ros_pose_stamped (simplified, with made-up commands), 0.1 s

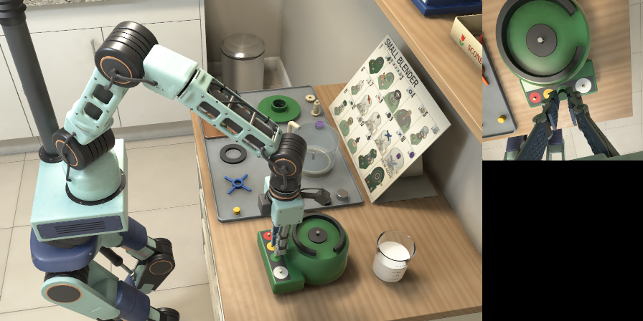R 451 -254 102, -1 1 -100, 7 -100 -1, 16. Base. Camera 246 -964 1080, 12 71 -70, 99 -16 0
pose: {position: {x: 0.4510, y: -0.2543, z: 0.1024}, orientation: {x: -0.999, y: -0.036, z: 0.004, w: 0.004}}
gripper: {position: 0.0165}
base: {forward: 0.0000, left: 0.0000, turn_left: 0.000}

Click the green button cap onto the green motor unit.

pose: {position: {x: 0.4508, y: -0.2531, z: 0.0967}, orientation: {x: -0.999, y: -0.036, z: 0.003, w: 0.002}}
gripper: {position: 0.0000}
base: {forward: 0.0000, left: 0.0002, turn_left: 0.000}
